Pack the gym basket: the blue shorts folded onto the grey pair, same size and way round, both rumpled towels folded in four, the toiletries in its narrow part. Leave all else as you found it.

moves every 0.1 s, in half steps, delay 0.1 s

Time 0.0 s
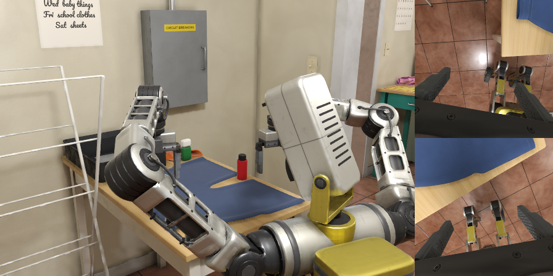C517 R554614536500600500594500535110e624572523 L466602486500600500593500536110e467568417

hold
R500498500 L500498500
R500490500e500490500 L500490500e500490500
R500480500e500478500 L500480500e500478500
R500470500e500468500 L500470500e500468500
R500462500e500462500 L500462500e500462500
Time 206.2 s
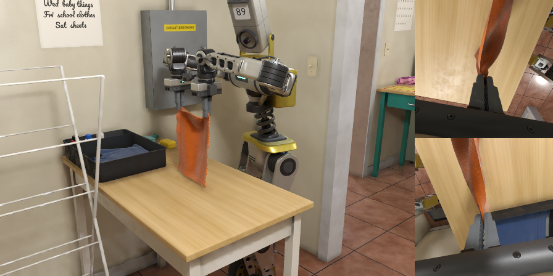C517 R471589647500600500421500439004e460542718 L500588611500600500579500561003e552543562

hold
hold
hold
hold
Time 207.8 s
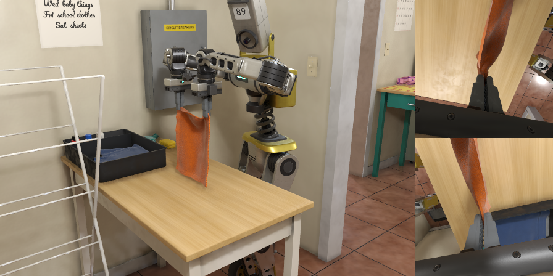C517 R471589647500600500421500439004e460542718 L500588611500600500579500561003e552543562

hold
hold
hold
hold
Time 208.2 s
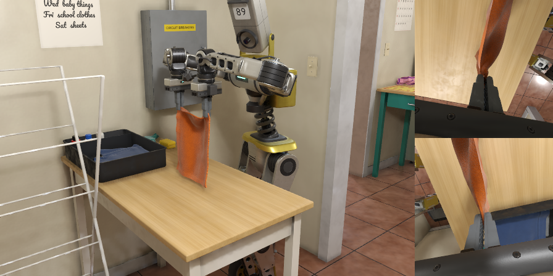C517 R471589647500600500421500439004e460542718 L500588611500600500579500561003e552543562

hold
hold
hold
hold
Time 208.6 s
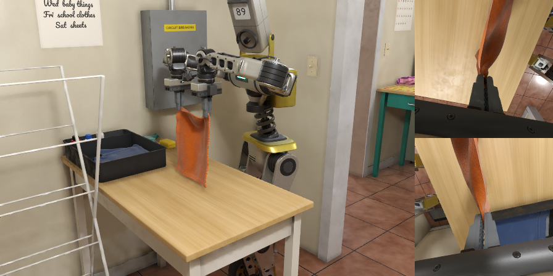C517 R471589647500600500421500439004e460542718 L500588611500600500579500561003e552543562

hold
hold
hold
hold
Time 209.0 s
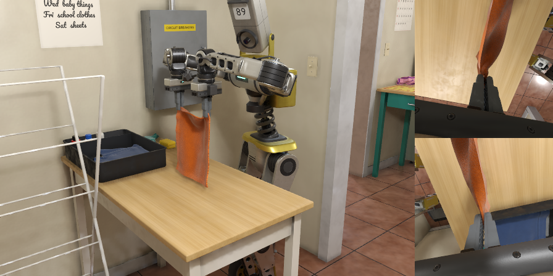C517 R471589647500600500421500439004e460542718 L500588611500600500579500561003e552543562

hold
hold
hold
hold
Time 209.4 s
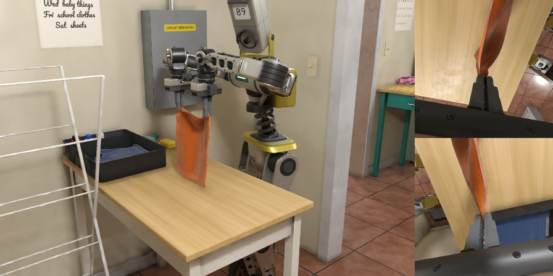C517 R471589647500600500421500439004e460542718 L500588611500600500579500561003e552543562

hold
hold
hold
hold
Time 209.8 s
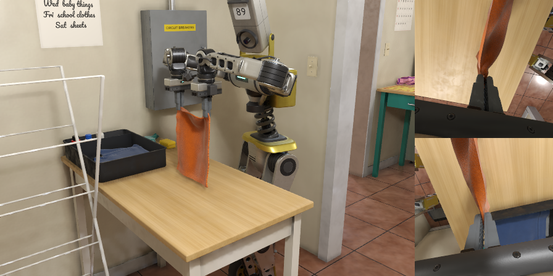C517 R471589647500600500421500439004e460542718 L500588611500600500579500561003e552543562

hold
R499508508 L514510490
R496516514 L525522480
R489522506 L514526478
R483522493 L493524481498498498500
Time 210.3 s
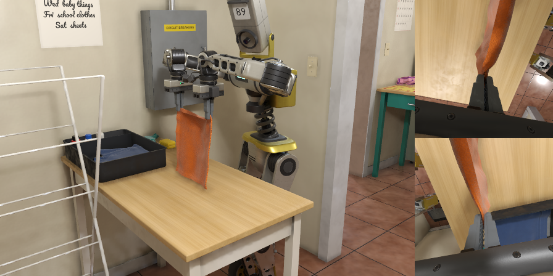C517 R471591649500600500421500439004e459543720 L502590609499600500579500561003e556545561

R477524490 L485524479
R476524488e502504488 L483524479e498502500
R472526486 L480526475
R464528482 L472530471
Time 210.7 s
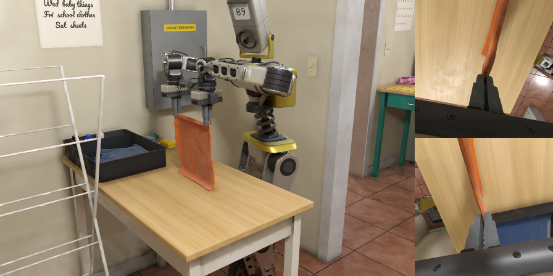C517 R468596646501600499421500439004e459545718 L499596606500600501579500561003e556547561

R461532480 L468532471
R461532478 L468532471
R461530480 L470532469
R461530480 L470532469
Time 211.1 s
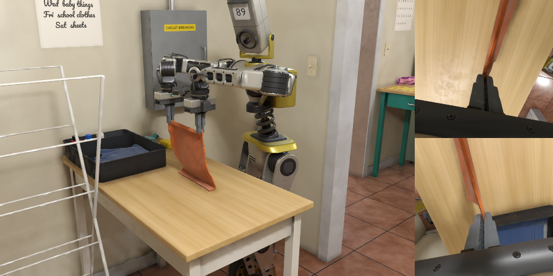C517 R461602641501600499421500439004e460549713 L493602600500600501579500561003e553549561

R463530480 L470532471
R466532483 L474532474
R468532485 L476532474
R466530485 L474532474
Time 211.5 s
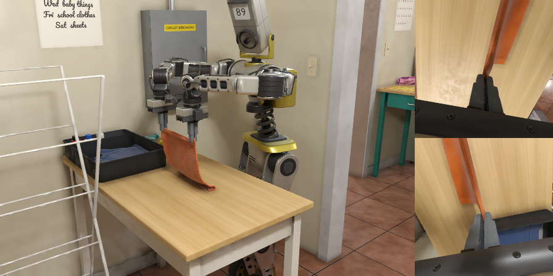C517 R454609636501600499421500439004e461554708 L486609595500600501579500561003e550552561

R464530484 L474532474
R466532485 L476532474
R468532485501502504500 L476532474496500501500e487508504
R466532485499502508500 L476534474493500503500e485504506
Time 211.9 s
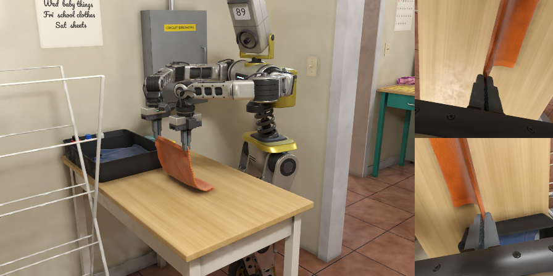C517 R448615631501600499421500439004e463558702 L480615591500600501579500561003e547555562

R466532485496502510500 L476534472493498505500
R468530487 L476530474493498505500
R477518492499500506500 L487520482
hold
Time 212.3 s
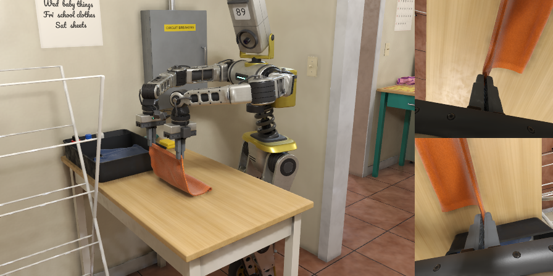C517 R443622627498600497420496440004e465562697 L474622586496600498579505561003e544557563

R493500505502502502500
hold
hold
hold
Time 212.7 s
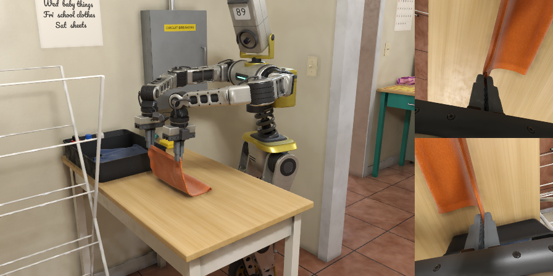C517 R442623626497600496421495439004e466562697 L474623586495600497579505561003e544557563

hold
R495500507 L505502495
R504506515499502508500 L512508502495500503500
R513512522496502514500e477488545 L521514511491498507500
R518514529494500513500 L524514514489498508500
